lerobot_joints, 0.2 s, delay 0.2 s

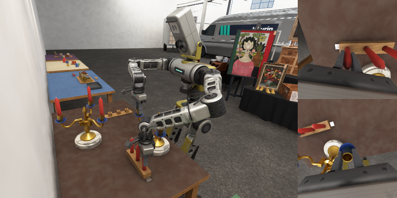R joints 91 6 -94 87 -87 85 -106, 407 54 974, -2 3 -100, 12 -99 -3, 28. L joints 82 54 -107 86 87 -66 -152, 471 321 838, 1 0 -100, -10 -100 0, 20. Torso joints 442. Base. Camera 703 873 1418, -37 -85 -38, -92 39 4
{"right_j1.pos": 90.8, "right_j2.pos": 5.6, "right_j3.pos": -93.5, "right_j4.pos": 86.9, "right_j5.pos": -87.5, "right_j6.pos": 85.4, "right_j7.pos": -106.0, "right_grip.pos": 26, "left_j1.pos": 82.1, "left_j2.pos": 53.6, "left_j3.pos": -107.1, "left_j4.pos": 85.7, "left_j5.pos": 86.6, "left_j6.pos": -66.0, "left_j7.pos": -151.9, "left_grip.pos": 18, "t1.pos": 442.4, "forward.pos": 0.0, "left.pos": 0.0, "turn_left.pos": 0.0}

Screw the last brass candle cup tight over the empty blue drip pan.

{"right_j1.pos": 93.1, "right_j2.pos": 5.5, "right_j3.pos": -95.6, "right_j4.pos": 87.3, "right_j5.pos": -85.4, "right_j6.pos": 83.4, "right_j7.pos": -53.9, "right_grip.pos": 18, "left_j1.pos": 82.5, "left_j2.pos": 53.8, "left_j3.pos": -107.0, "left_j4.pos": 86.1, "left_j5.pos": 86.7, "left_j6.pos": -66.4, "left_j7.pos": -151.9, "left_grip.pos": 15, "t1.pos": 438.9, "forward.pos": 0.0, "left.pos": 0.0, "turn_left.pos": 0.0}
